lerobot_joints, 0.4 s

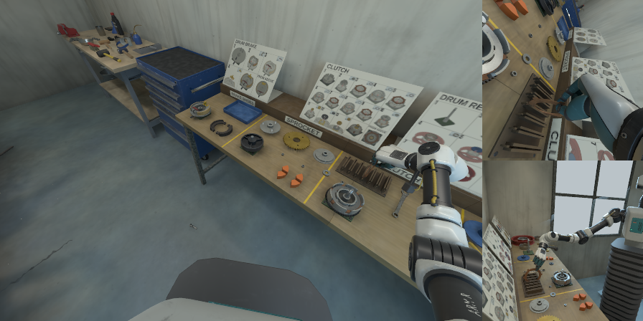R joints 38 36 61 64 -63 -81, 618 -483 120, 45 -19 -87, 62 77 16, 0, tips 15 40 124, 18 52 126, 6 44 65, -10 41 57, -21 40 52. Torso joints 428. Base. Camera 72 6 678, 65 10 -75, 15 -99 0
{"j1.pos": 37.9, "j2.pos": 36.4, "j3.pos": 60.8, "j4.pos": 64.1, "j5.pos": -62.6, "j6.pos": -80.7, "grip.pos": 0, "thumb_x.pos": 15.4, "thumb_y.pos": 39.6, "thumb_z.pos": 124.0, "index_x.pos": 17.8, "index_y.pos": 52.3, "index_z.pos": 125.6, "middle_x.pos": 6.1, "middle_y.pos": 43.8, "middle_z.pos": 65.1, "ring_x.pos": -9.7, "ring_y.pos": 40.6, "ring_z.pos": 57.5, "little_x.pos": -21.4, "little_y.pos": 40.3, "little_z.pos": 52.0, "t1.pos": 427.7, "forward.pos": 0.0, "left.pos": 0.0, "turn_left.pos": 0.0}

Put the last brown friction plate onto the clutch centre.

{"j1.pos": 26.3, "j2.pos": 41.8, "j3.pos": 85.5, "j4.pos": 63.3, "j5.pos": -65.7, "j6.pos": -71.5, "grip.pos": 0, "thumb_x.pos": 17.1, "thumb_y.pos": 51.8, "thumb_z.pos": 119.3, "index_x.pos": 19.0, "index_y.pos": 39.9, "index_z.pos": 120.7, "middle_x.pos": 6.1, "middle_y.pos": 44.8, "middle_z.pos": 63.1, "ring_x.pos": -9.8, "ring_y.pos": 40.8, "ring_z.pos": 56.9, "little_x.pos": -21.4, "little_y.pos": 41.3, "little_z.pos": 51.0, "t1.pos": 427.7, "forward.pos": 0.1, "left.pos": 0.1, "turn_left.pos": 0.0}
